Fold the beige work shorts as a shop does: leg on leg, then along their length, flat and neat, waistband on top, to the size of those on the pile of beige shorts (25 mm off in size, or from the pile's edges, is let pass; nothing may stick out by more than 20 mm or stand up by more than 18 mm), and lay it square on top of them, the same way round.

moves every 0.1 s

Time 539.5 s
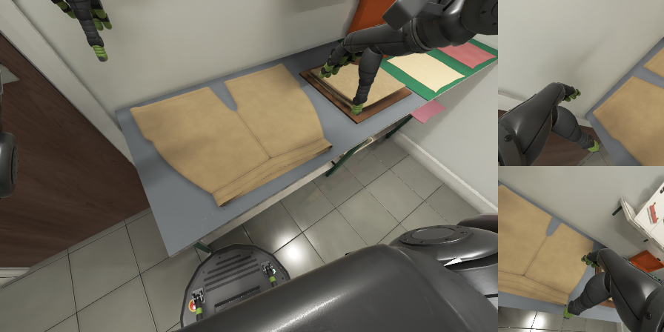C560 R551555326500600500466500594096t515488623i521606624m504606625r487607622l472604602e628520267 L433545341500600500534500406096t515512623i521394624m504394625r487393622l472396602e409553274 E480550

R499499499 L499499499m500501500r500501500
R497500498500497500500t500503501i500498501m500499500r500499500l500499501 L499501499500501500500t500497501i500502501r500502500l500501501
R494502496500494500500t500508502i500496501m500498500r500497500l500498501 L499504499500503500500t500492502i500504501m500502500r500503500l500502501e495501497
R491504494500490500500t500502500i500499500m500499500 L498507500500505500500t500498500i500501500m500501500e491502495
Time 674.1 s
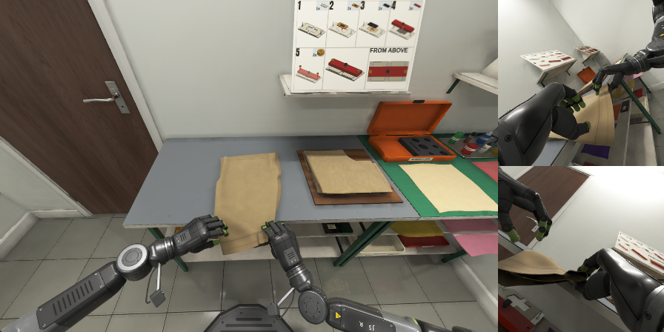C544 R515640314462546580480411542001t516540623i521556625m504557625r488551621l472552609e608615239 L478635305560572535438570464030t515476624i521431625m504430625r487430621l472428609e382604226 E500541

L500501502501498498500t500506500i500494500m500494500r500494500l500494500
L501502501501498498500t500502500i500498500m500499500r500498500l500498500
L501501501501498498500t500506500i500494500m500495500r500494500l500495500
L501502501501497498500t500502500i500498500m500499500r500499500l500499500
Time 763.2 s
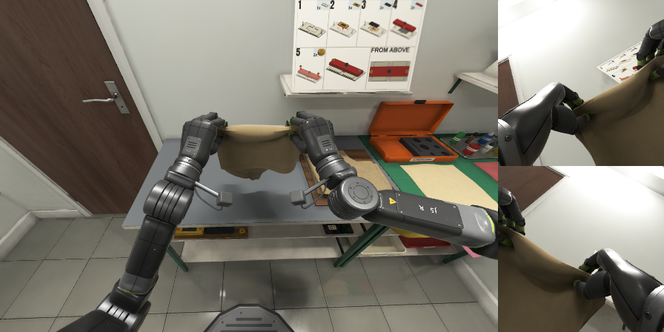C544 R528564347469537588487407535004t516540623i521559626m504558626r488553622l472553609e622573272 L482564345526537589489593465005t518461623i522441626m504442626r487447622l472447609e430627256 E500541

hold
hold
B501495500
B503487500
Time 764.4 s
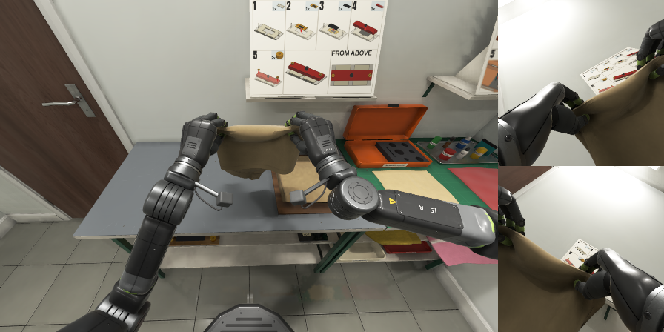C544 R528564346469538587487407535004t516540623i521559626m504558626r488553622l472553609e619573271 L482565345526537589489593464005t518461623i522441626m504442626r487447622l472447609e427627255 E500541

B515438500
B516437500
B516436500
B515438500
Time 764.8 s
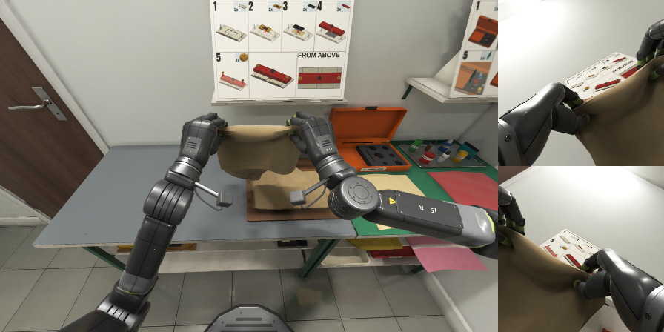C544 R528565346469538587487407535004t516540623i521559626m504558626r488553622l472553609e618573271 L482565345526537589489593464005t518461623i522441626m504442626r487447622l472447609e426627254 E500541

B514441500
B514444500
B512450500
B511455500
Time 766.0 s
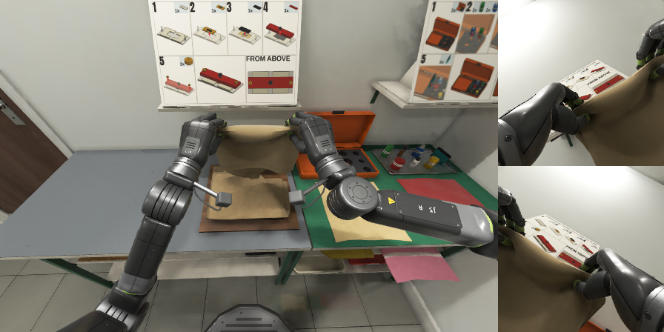C544 R528564346469538587487407535004t516540623i521559626m504558626r488553622l472553609e622573273 L482565345526537589489593464005t518461623i522441626m504442626r487447622l472447609e430627255 E500541

hold
hold
hold
hold
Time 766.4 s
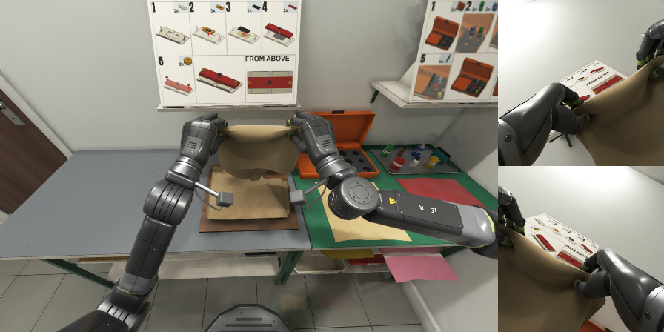C544 R528565347469537587487407535004t516540623i521559626m504558626r488553622l472553609e621573272 L482565345526537589489593464005t518461623i522441626m504442626r487447622l472447609e429627255 E500541

hold
L499499499
hold
hold
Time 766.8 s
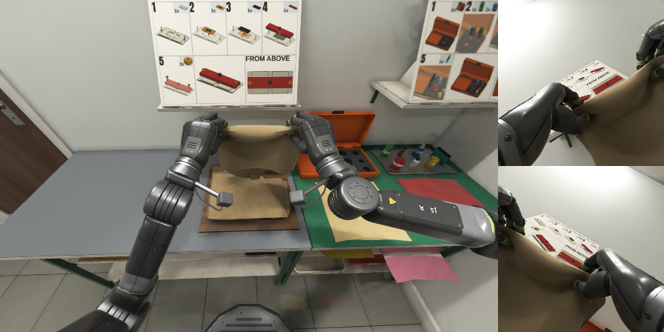C544 R528565347469538587487407535004t516540623i521559626m504558626r488553622l472553609e622573272 L482565345526537589489593464005t518461623i522441626m504442626r487447622l472447609e430627255 E500541

hold
hold
hold
hold
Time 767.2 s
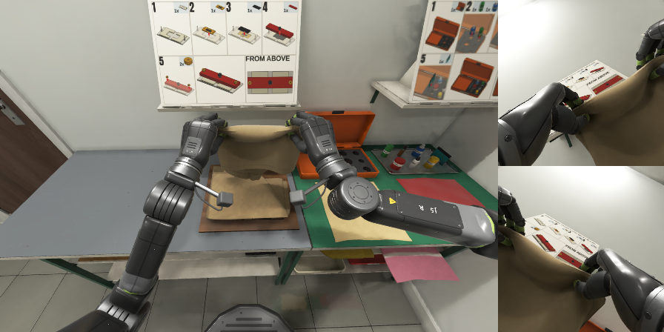C544 R528565347469538587487407535004t516540623i521559626m504558626r488553622l472553609e622573272 L482565345526537589489593464005t518461623i522441626m504442626r487447622l472447609e430627255 E500541

hold
hold
hold
R498499500502500500500 L498499500502500499500
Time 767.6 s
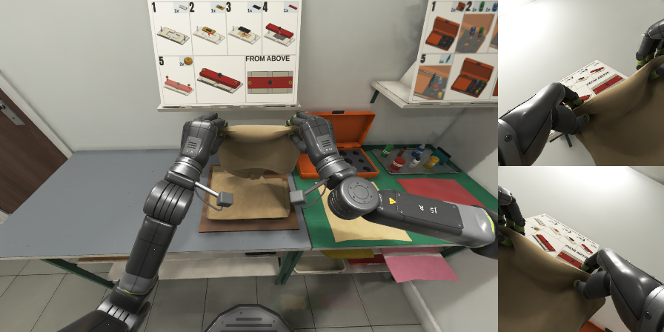C544 R528564347469537588487407535004t516540623i521559626m504558626r488553622l472553609e622573272 L482565345526537589489593465005t518461623i522441626m504442626r487447622l472447609e430627255 E500541

R497500501503500501500 L497500501503500499500
R496500502504500502500 L496501502504500499500
R496501503504500502500 L495500502505500499500
R496501504505500502500 L495501503505500498500m501508496
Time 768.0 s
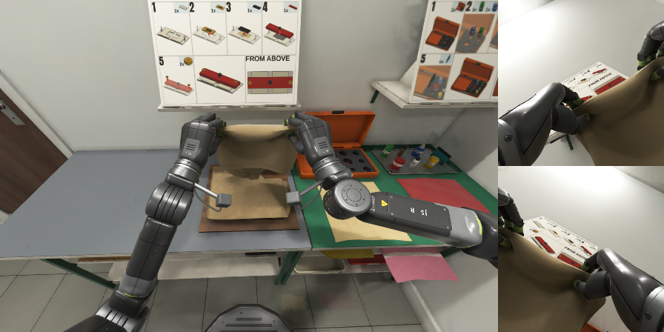C544 R527565348468532589490405530004t516540623i521559626m504558626r488553622l472553609e620575273 L481565346527532591490595470005t518461623i522441626m504442626r487447622l472447609e429628253 E500541

R495502505506500502500 L495502505506500498500
R495502506506500502500 L495502506506499498500
R495503507506500502500 L494502507507499498500
R495503508507500502500i500484494 L494503508507500497500
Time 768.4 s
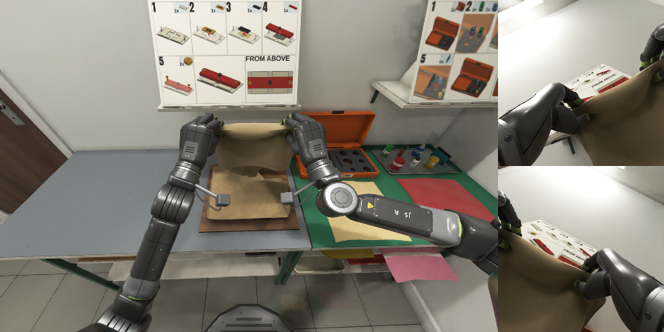C544 R525566351468524592492403523004t516540623i521560626m504559626r488553622l472553609e617580274 L479566349527523593493597478005t518461623i522441626m504442626r487447622l472447609e431629250 E500541

R494504508507500502500 L494504508507500497500
R494505509507500502500 L494505509507500498500
R494505510507499503500 L494505510507499498500
R495506511507499503500 L495506511507500498500
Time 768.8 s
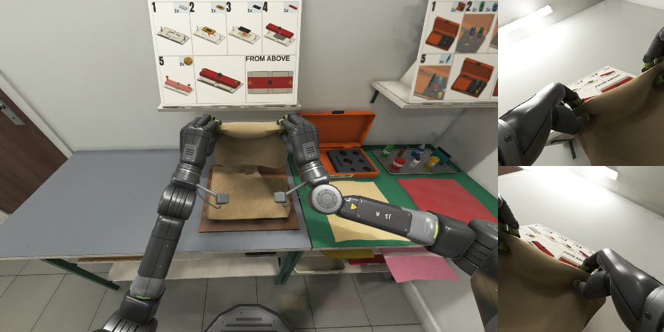C544 R523568355466514593496401513004t516540623i522559626m504559626r488553622l472553609e614585276 L477568354527514595496599487005t518461623i522441626m504442626r487447622l472447609e435631247 E500541

R495507512507500502500 L495507512507500497500
R494508513507500502500 L495508513507500498500
R494509515507500502500e486508509 L494509514507500498500
R495508515507500502500e486506510 L495509515507500498500
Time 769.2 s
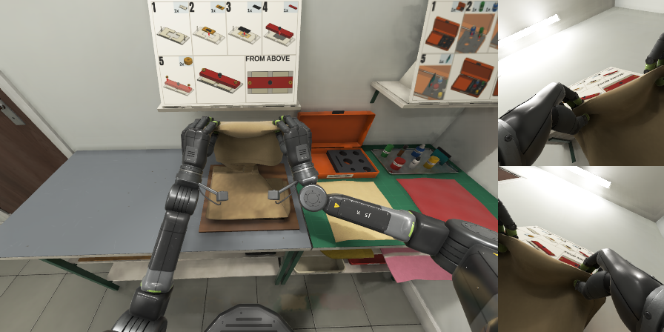C544 R521571361466504594498400504004t516540623i522559626m504559626r487553622l472553609e608589278 L475572359528504596499600496005t518461623i522441626m504442626r487447622l472447609e441631247 E500541

R496508515507500502500 L495508516507500498500
R497507515506500502500 L496506515506500498500
R496506514505500502500 L497505514505500498500
R496504513504500502500 L497505513504500498500
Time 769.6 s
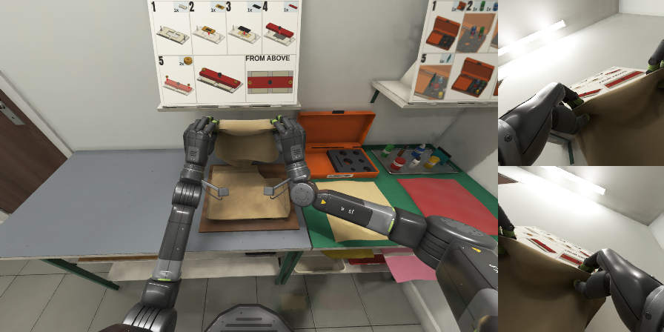C544 R520574367466496594501400496004t516540623i522559626m504559626r487553622l472553609e603591282 L474574366528496596501600504005t518461623i522441626m504442626r487447622l472447609e446630250 E500541

R497503512504500502500 L497504512504500499500
R498503511 L497503511503500499500
R498502509502500500500 L498501509503500499500e500496509
R499501505 L499500505
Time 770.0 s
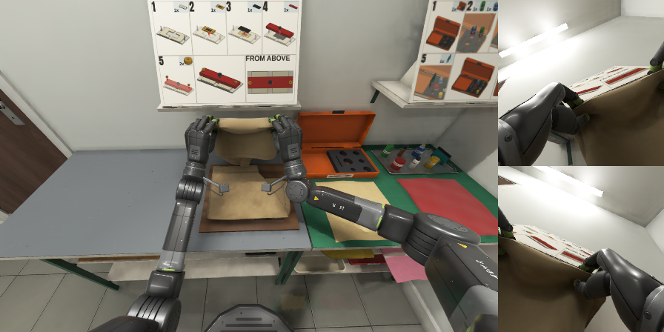C544 R519576372466492594502400492004t516540623i522559626m504559626r487553622l472553609e599592284 L473576370528492596503600508005t518461623i522441626m504442626r487447622l472447609e448629254 E500541

hold
hold
hold
hold
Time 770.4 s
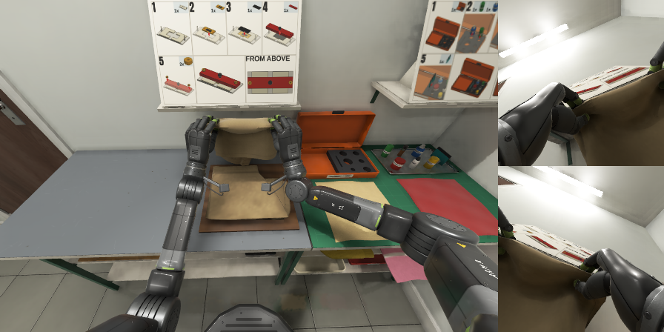C544 R519576372466492594502400492004t516540623i522559626m504559626r487553622l472553609e598592285 L473576370528491596503600508005t518461623i522441626m504442626r487447622l472447609e447629255 E500541

hold
hold
hold
R499498499501500501500
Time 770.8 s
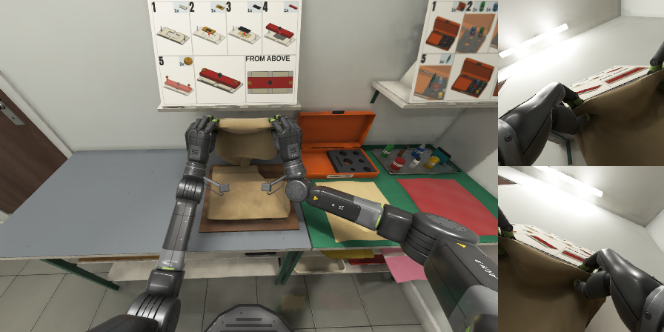C544 R519576372466492594502400492004t516540623i522559626m504559626r487553622l472553609e598592284 L473576370528491596503600508005t518461623i522441626m504442626r487447622l472447609e447629255 E500541

hold
hold
hold
hold
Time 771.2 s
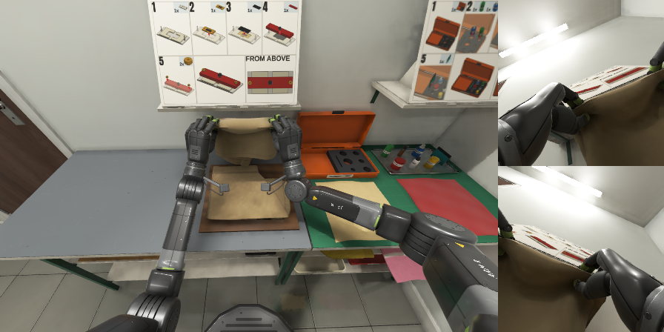C544 R519576372466491594503400492004t516540623i522559626m504559626r487553622l472553609e598592285 L473576370528491596503600508005t518461623i522441626m504442626r487447622l472447609e447629255 E500541

hold
hold
hold
hold
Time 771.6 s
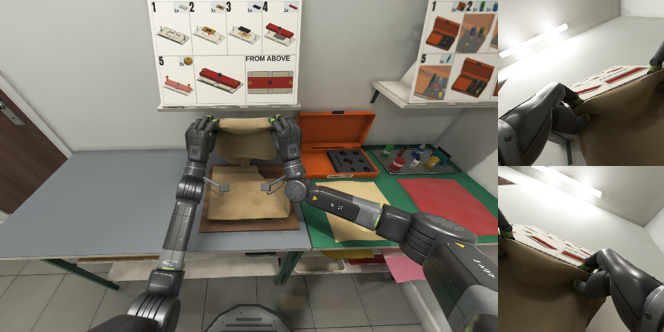C544 R519576372466491594503400492004t516540623i522559626m504559626r487553622l472553609e598592285 L473576370528491596503600508005t518461623i522441626m504442626r487447622l472447609e447629255 E500541

hold
hold
hold
R500499500 L499499500
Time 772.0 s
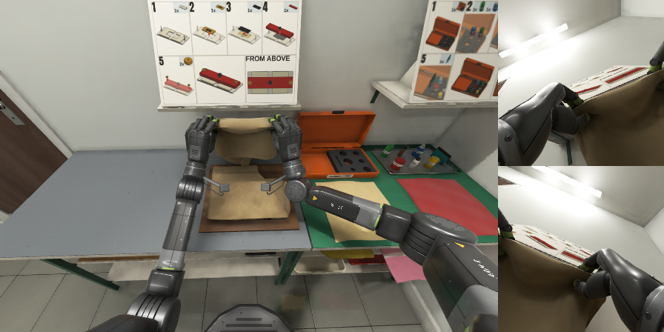C544 R519576372466491594503400492004t516540623i522559626m504559626r487553622l472553609e598592285 L473576370528491596503600508005t518461623i522441626m504442626r487447622l472447609e447629255 E500541

R500500502 L499500502
R500501504 L499501504
R499502505 L499502505
R499502505 L499502505
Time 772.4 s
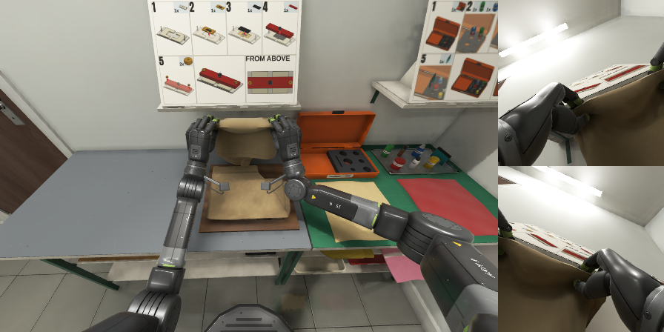C544 R519577374466491594503400492004t516540623i522559626m504559626r487553622l472553609e597592285 L473577372528491596503600508005t518461623i522441626m504442626r487447622l472447609e448628256 E500541

R499502504 L500502504
R500501504 L500501504
R500501502 L499501503
R499502499499501499500 L499503499500500500500e495500500
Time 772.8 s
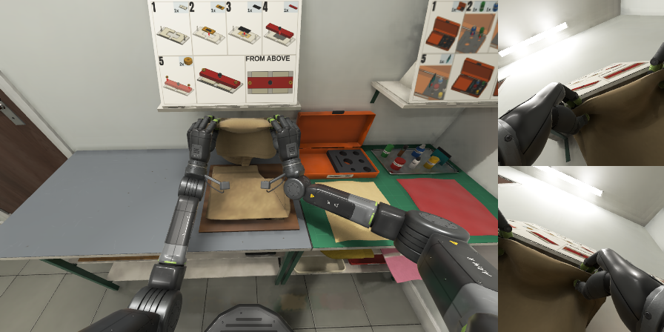C544 R519578376466491594503400492004t516540623i522559626m504559626r487553622l472553609e595593286 L473578374528491596503600508005t518461623i522441626m504442626r487447622l472447609e448627258 E500541

R499505495 L499504495499500500500e493502495
R500506493498500499500 L500506492498500501500
R500506492 L500506492498500501500
R500506492498500499500 L500507492498500501500
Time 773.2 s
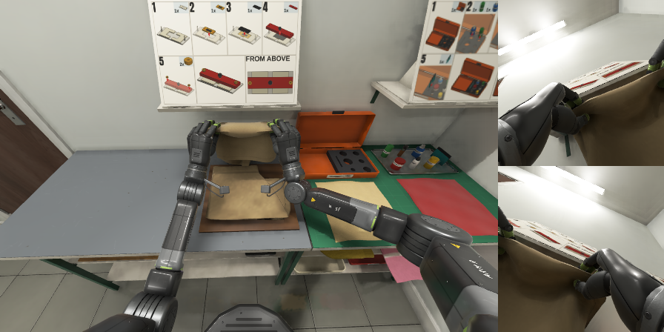C544 R519581373466494594502400494004t516540623i522559626m504559626r487553622l472553609e597594285 L473581372528494596501600505005t518461623i522441626m504442626r487447622l472447609e446628255 E500541

R500507492498500499500 L500506491498500500500
R500507491497500499500 L499507491498500500500
R500507491497500499500 L499508491497500501500
R500507491497500499500 L500507491497500501500
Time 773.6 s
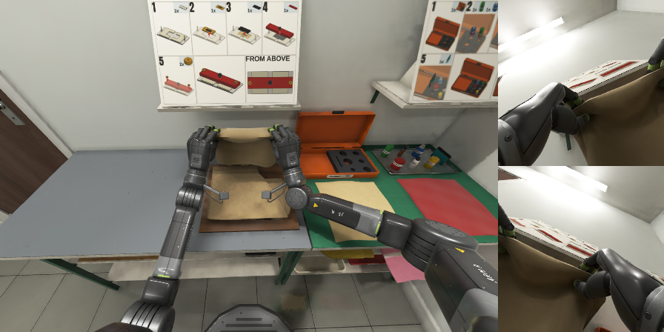C544 R519585370466499594500400499004t516540623i522559626m504559626r487553622l472553609e599595282 L473585369528499596500600501005t518461623i522441626m504442626r487447622l472447609e445630251 E500541

R499507491497500499500 L500507491496500501500
R499507491496500498500 L500507491496500501500
R500507491496500498500 L500507491496500501500
R500507491495500498500e507498496 L500507491496500501500
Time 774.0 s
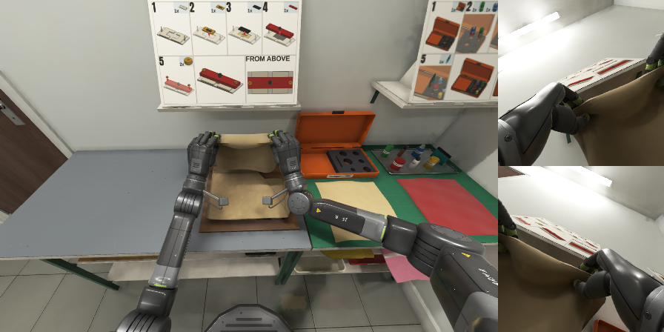C544 R519588367466505594498400504004t516540623i522559626m504559626r487553622l472553609e601595280 L473588366528505596499600496005t518461623i522441626m504442626r487447622l472447609e443631247 E500541

R500507491495500499500 L499507491495500502500
R500506491495500499500 L499507490495500502500
R500507490495500498500 L499507490495500501500
R499507489495500498500 L500508489495500501500
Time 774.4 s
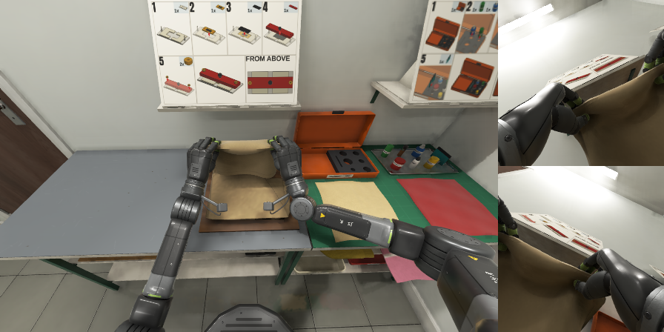C544 R520592364466512593496401512004t516540623i522559626m504559626r487553622l472553609e603595278 L473592362527512595497599488005t518461623i522441626m504442626r487447622l472447609e441632242 E500541

R500508489495500498500 L500507489495500501500
R500508488495500498500 L500507488495500502500
R500507487495500498500 L500507488495500502500
R499507487495500498500 L500508487495500502500
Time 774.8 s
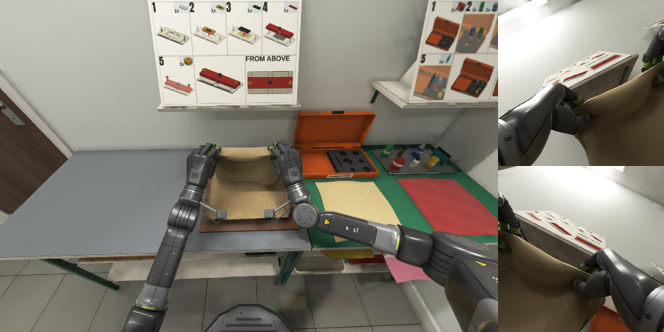C544 R520596359467520592493402519004t516540623i522559626m504559626r487553622l472553609e606596276 L473596358527520594494598481005t518461623i522441626m504442626r487447622l472447609e439633238 E500541

R500508487495500498500 L500508487495500501500
R500509487495500498500 L500508487495500501500
R500508487495500498500 L500508487495500502500
R500508487495500498500 L500510487494500502500
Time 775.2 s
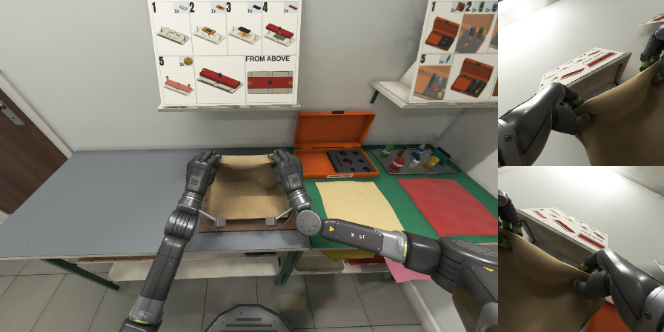C544 R520600354468527591491404526004t516540623i522559626m504559626r487553622l472553609e608596273 L474600353526527593492596474005t518461623i522441626m504442626r487447622l472447609e437633232 E500541

R499509487495500498500e506498496 L500509487495500502500
R499510488495500498500 L500510488495500501500
R500510489495500498500 L500509488495500501500
R500510489495500498500 L500510488495501501500
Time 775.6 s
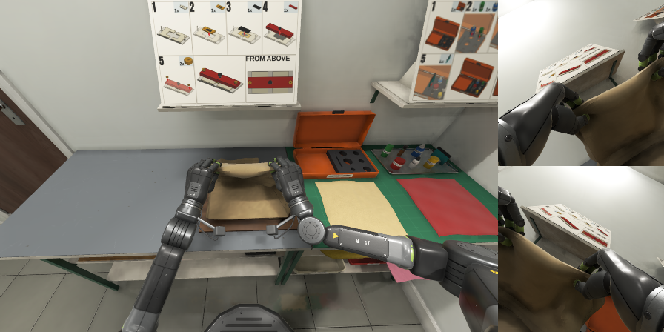C544 R520604349469535588488406533004t516540623i522559626m504559626r488553622l472553609e610596271 L474604348526535590491594467005t518462623i522441626m504442626r487447622l472447609e435633227 E500541

R500510488496500499500 L500510489496500501500
R500510488496500499500 L499511489496500501500
R500511489495500499500 L500510489495500501500
R500510490495500498500 L500511489495500502500
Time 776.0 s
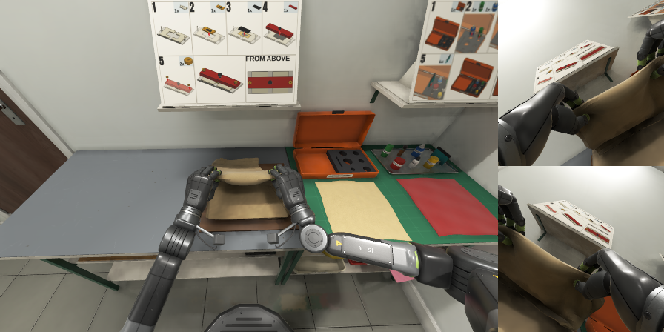C544 R520609345469541586487409538004t516539623i522559626m504558626r488553622l472553609e611597269 L474609343525541588489591461005t518462623i522441626m504442626r487447622l472447609e433633222 E500541

R499510490496500498500 L500510490496500502500
R500510490496500498500 L499510490496500501500
R500510490496500498500 L500510490496500501500
R500510490496500499500 L500510490496500501500
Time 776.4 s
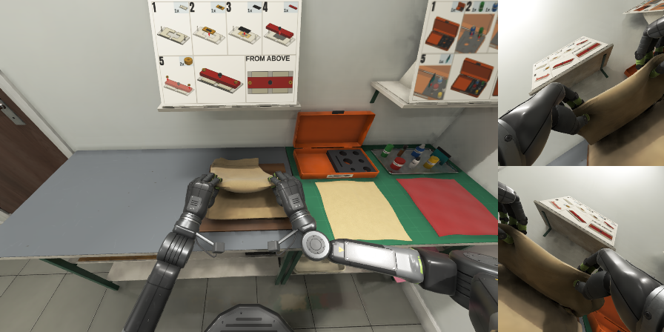C544 R520614341470546584484411543004t516539624i522559626m504558625r488553622l472553609e612597267 L474614339524546585487589456005t518462623i522441626m504442626r487447622l472447609e432633218 E500541

R499510491497500499500 L500510491496500501500
R500509491497500499500e502499498 L500509491497500501500
R500509491497500499500 L500509491497500501500
R500508492497500499500 L500508492497500501500
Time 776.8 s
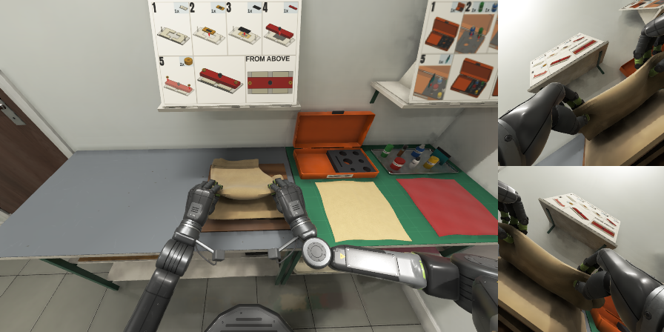C544 R520618337471550582483413547004t516539624i522558626m504558625r488553622l472553609e613597266 L474618336524550583486587452005t518462623i522441626m504442626r487447622l472447609e432632214 E500541

R499509492497500499500 L499508492497500501500
R499508492497500499500 L499509492497500501500
R500508493497500499500 L500508493
R500507493498500499500 L500507493498500500500
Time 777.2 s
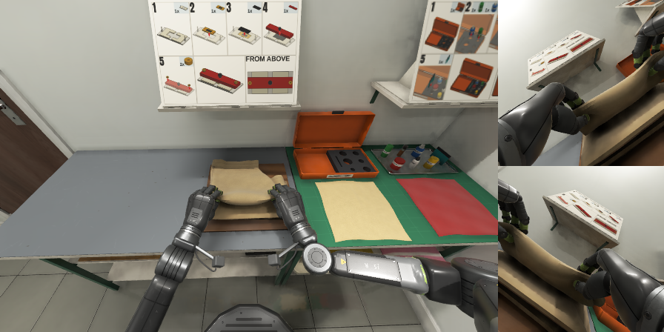C544 R520622334471553580482415550004t516539624i522558626m504558625r488553622l472553609e613598264 L475622333523553582485585449005t518462623i522441626m504442625r487447622l472447609e432632211 E500541

R500507493498500499500 L500507493497500500500
R499507494498500499500 L500506494497500501500
R500506495498500499500 L500506495
R500504497 L500504497
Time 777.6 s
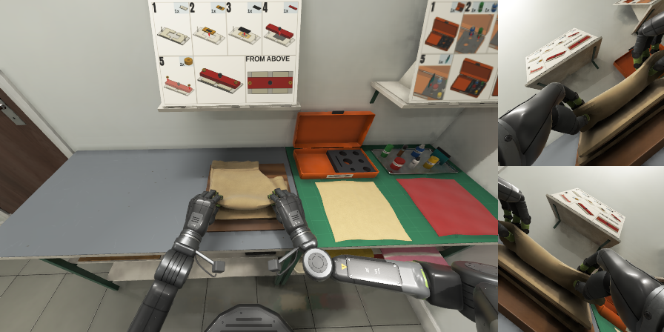C544 R521624332472555578481417552004t516539624i522558626m504558625r487553622l472553609e613599263 L475624330523556580485583447005t518462623i522442626m504443625r487447622l472447609e432631208 E500541

R500501499 L499502499499500500500
L499500500
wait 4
R499500501 L500500501
hold
